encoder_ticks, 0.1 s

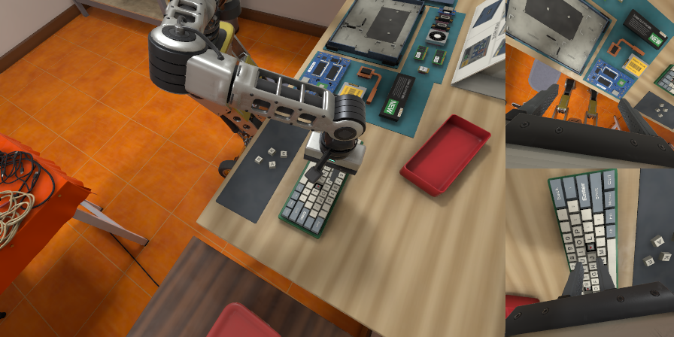R joints -46 110 26 84 -73 71 -75, 416 -501 873, 0 0 -100, -98 19 0, 24. L joints 118 10 -90 83 -63 98 -105, 403 -13 1091, 0 0 -100, 0 -100 0, 110. Torso joints 354. Base. Camera 363 -791 1424, -20 43 -88, 97 23 -11
1525,3301,2346,3006,1217,2853,1190,24,3394,2163,1027,2988,1333,3168,849,110,354,0,0,2048

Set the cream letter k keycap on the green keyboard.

1651,3199,2307,3128,1119,2921,1076,24,3394,2164,1027,2990,1333,3167,850,110,354,0,0,2048
